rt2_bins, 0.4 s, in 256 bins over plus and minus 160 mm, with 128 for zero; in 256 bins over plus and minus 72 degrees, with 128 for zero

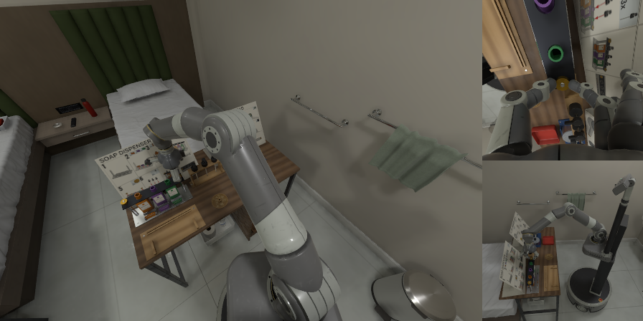R 567 426 145, 0 1 -100, 96 27 0, 22, tips 0 -24 174, 30 109 169, 0 21 177, -30 109 168. Base. Camera 19 150 823, 67 -6 -74, -8 -100 0

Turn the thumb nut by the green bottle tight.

0 128 128 129 128 128 89 240 128 115 133 128 130 126 128 148 135 128 131 126 128 128 128
